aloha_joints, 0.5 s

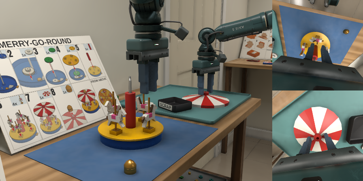R joints 74 63 -89 82 -96 76 -145, 480 -417 47, -1 0 -100, 26 97 -1, 44. L joints 101 18 -108 96 100 -74 71, 442 34 145, -1 0 -100, 5 100 0, 24. Torso joints 404. Base. Camera 56 610 293, 58 -79 -22, -81 -59 -1
[1.769, 0.319, -1.893, 1.668, 1.745, -1.299, 1.244, 0.22, 1.284, 1.097, -1.553, 1.432, -1.669, 1.330, -2.533, 0.40, 0.404, 0.000, 0.000, 0.000]

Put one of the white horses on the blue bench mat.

[1.736, 0.298, -1.944, 1.655, 1.715, -1.239, 1.282, 0.22, 1.401, 1.103, -1.505, 1.550, -1.644, 1.493, -2.444, 0.40, 0.404, 0.000, 0.000, 0.000]
